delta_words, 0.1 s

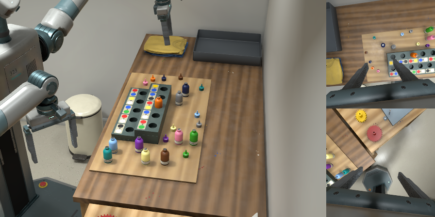R -351 962 1127, 0 100 0, -83 0 -56, 128. L 29 909 1858, 14 99 -1, -13 1 -99, 90. Base. Camera 1211, 0 57 82, 100 0 0

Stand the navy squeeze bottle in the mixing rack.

R right 0 L left 3 down 12 away 52 tipnear 2 ccw 5 B500500500
